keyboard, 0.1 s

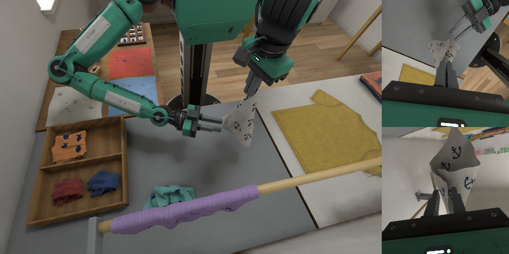R 114 532 337, 98 1 -18, 18 1 98, 25. L 166 343 330, 0 100 1, -48 -1 87, 2. Base. Camera 719, 2 85 52, 100 -3 0

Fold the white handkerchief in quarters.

R> d4 s1 L> x2
